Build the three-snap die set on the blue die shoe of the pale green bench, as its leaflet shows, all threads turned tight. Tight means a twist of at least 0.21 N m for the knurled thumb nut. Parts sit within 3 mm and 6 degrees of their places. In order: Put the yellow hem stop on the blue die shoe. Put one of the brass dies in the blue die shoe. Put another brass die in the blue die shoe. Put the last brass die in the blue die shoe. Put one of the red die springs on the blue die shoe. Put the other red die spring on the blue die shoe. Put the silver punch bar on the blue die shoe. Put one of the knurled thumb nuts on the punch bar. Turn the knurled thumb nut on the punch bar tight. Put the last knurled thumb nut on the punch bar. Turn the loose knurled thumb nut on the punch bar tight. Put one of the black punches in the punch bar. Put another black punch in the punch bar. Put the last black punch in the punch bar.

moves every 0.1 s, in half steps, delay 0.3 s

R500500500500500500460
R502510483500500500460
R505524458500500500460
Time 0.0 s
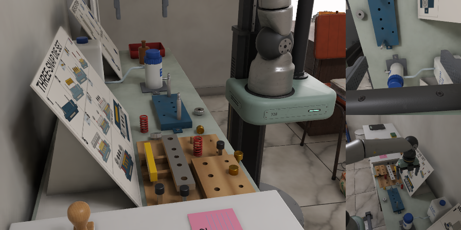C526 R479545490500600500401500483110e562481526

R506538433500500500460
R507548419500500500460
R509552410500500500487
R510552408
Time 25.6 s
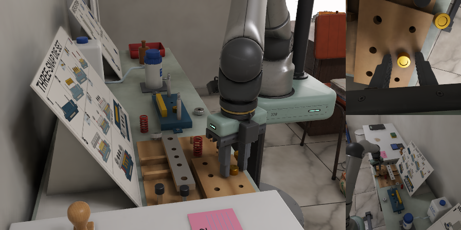C526 R529607403500600500586500550034e550503479

hold
hold
hold
R500486500
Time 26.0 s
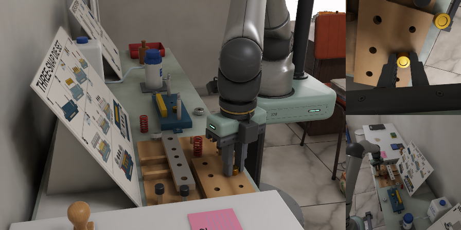C526 R529607403500600500586500550018e550503479

R500468500e499490513
R498444502500502500500e503482522
R495426507500506500500e510476528
R494414520500508500500e515468540
R486414538500508500500
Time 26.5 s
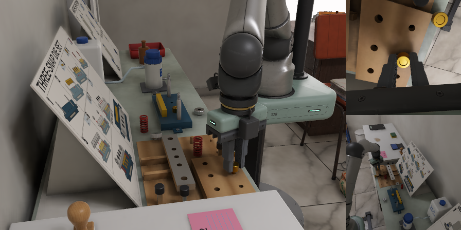C526 R529603403500600500586500550018e550502480

R477438564500510500500
R469466585502510500500
R465488594502508500500
R462498598502508500500
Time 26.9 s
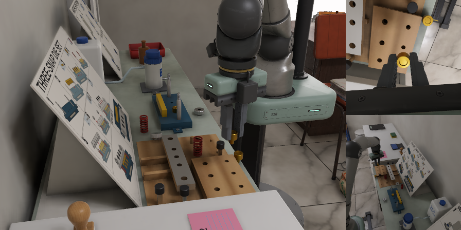C526 R526584409500600499589501545018e554493492

R464500598500510500500
R464498598500510500500
R464500598500508500500
R464500598502508500500
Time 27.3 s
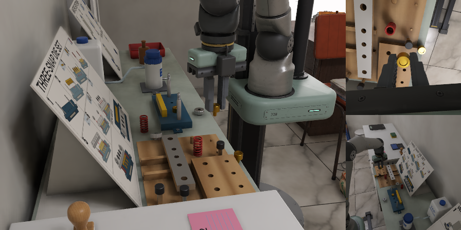C526 R519581430500600500592500539018e558486506

R464500598502510500500
R464500598502510500500
R464500598500508500500
R464502598500508500500
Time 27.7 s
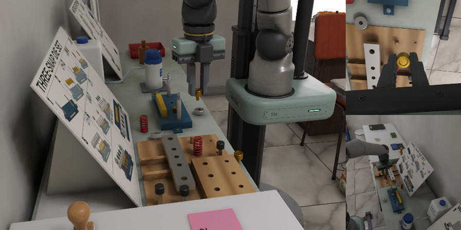C526 R512581449500600499594500533018e561483514

R465512594500510500500
R468530587502510500500
R475558565502508500500
R485582542500508500500
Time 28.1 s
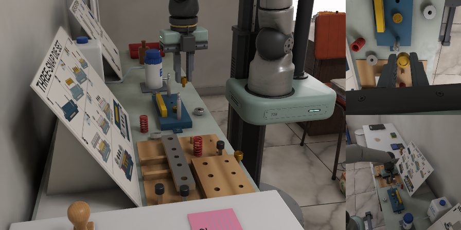C526 R504582471500600499596500526018e566481522

R492582520500506500500e456510485
R497564507500504502500
R500534502
R502510500500502500500
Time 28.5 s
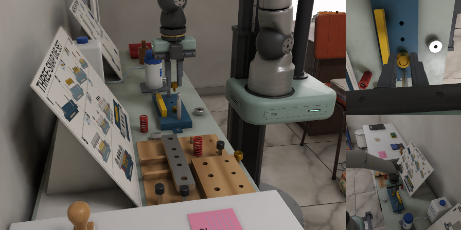C526 R499594485501600499598499520018e562481522

hold
hold
R500506500
R500512500
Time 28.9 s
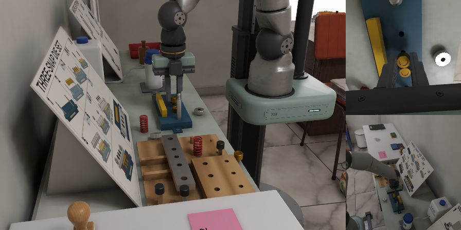C526 R499603486500600499598500517018e556483521

R500514500
R500516500
R500518500
R500516500
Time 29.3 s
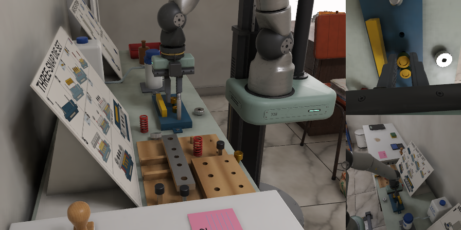C526 R499604486500600499599500517018e555483520

hold
R500504500
hold
hold
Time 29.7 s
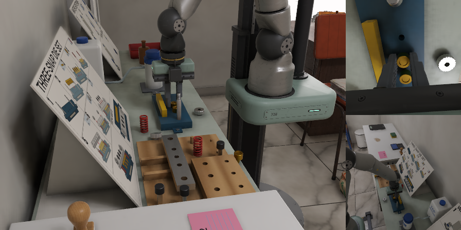C526 R499607486500600500599500517018e553484519

R500504500500498500510
hold
R500504500500500500500
hold
R502486500500498500500
R500464500500494500500
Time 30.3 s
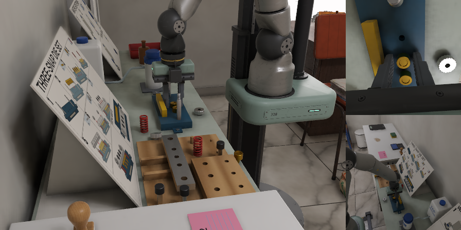C526 R499608486500600499598500518028e553484519

R502446498500484500500
R503436493500472500500
R509436484500464500500
R516440472500462500500
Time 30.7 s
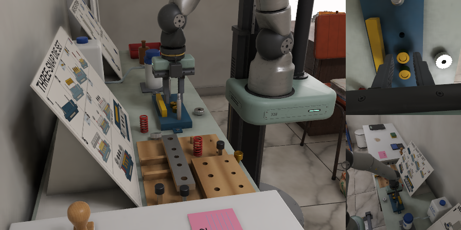C526 R499603486500600499598500521028e555483520

R522454458500462500500
R528470449500462500500
R530486442500462500500
R534496439500462500500
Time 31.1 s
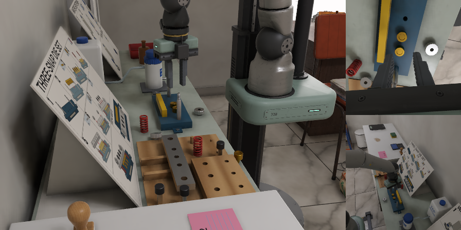C526 R502588480500600499587500550028e565481524

R533500437500462500505
R535500437500462500500
R535500437500462500500
R533500437500462500500
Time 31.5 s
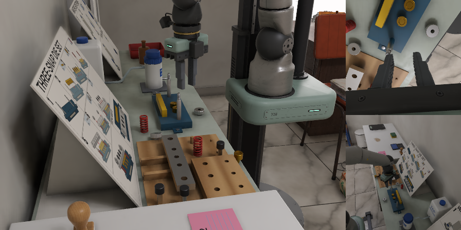C526 R508586469500600500571500570028e565481522

R533500437500462500500
R534500439500462500500
R536500439500462500500e483508477
R533500437500462498500
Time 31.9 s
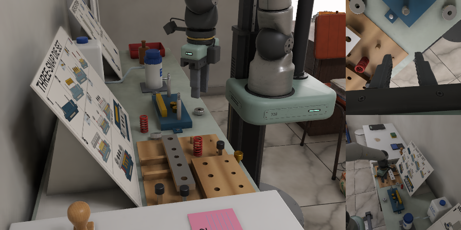C526 R517586453500600500544500590033e563482516

R531500438498462498500
R535500437498462500500
R536502439500462500500
R534506439500462500500
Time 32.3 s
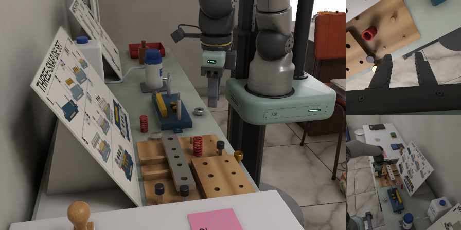C526 R523586441501600500520500598033e560484512

R532516442500462500500
R528530449500462500500
R520546463498466500500
R512554479498472500500
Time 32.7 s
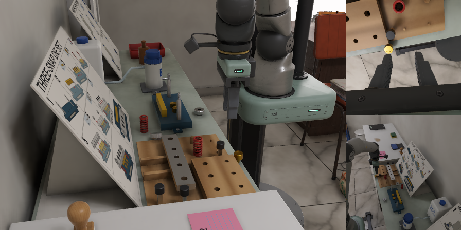C526 R532588426500600500487500599033e556488502

R505544493500482500500
R500522498500492500500
R500504500
hold
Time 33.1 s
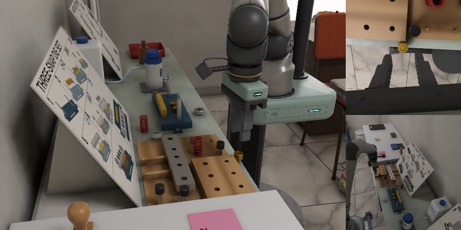C526 R535597421500600500467500595033e553491496

hold
R500524500e486508493
R500546500
R500548500
R500534502
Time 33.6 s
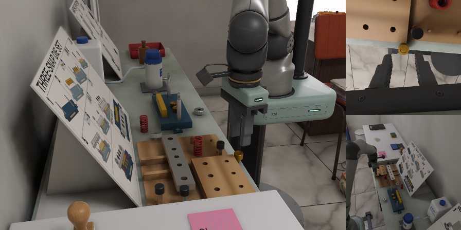C526 R535598420500600500466500594033e552492495

R500522500
R500512498
R500506500
hold
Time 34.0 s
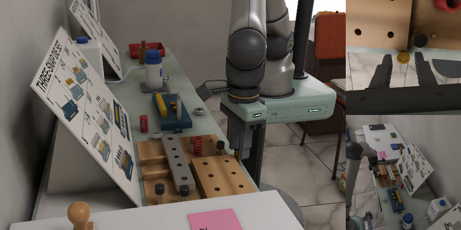C526 R535607421500600500466500594033e549495492

hold
R500498500500500500467
R500500500
hold
